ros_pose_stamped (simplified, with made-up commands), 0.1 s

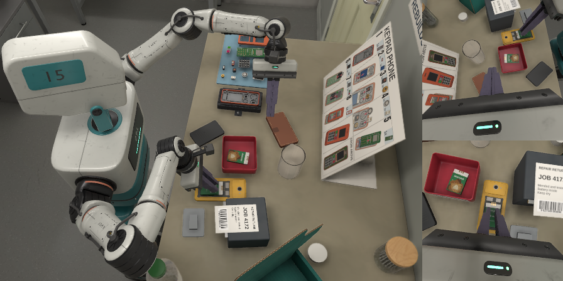R 387 -114 34, 42 0 -91, 1 -100 0, 13. L 568 87 161, -2 -53 -85, -100 5 -1, 0. Base. Camera 418 -576 1053, -4 53 -85, 100 2 -3
right_pose: {position: {x: 0.3868, y: -0.1136, z: 0.0339}, orientation: {x: -0.977, y: -0.004, z: -0.215, w: 0.000}}
right_gripper: {position: 0.0133}
left_pose: {position: {x: 0.5682, y: 0.0871, z: 0.1607}, orientation: {x: 0.662, y: -0.696, z: 0.194, w: 0.199}}
left_gripper: {position: 0.0000}
base: {forward: 0.0000, left: 0.0000, turn_left: 0.000}

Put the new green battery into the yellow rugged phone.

right_pose: {position: {x: 0.3870, y: -0.1133, z: 0.0247}, orientation: {x: -0.976, y: -0.003, z: -0.216, w: 0.001}}
left_pose: {position: {x: 0.5683, y: 0.0871, z: 0.1606}, orientation: {x: 0.662, y: -0.696, z: 0.194, w: 0.199}}
left_gripper: {position: 0.0050}
base: {forward: -0.0001, left: 0.0000, turn_left: 0.000}
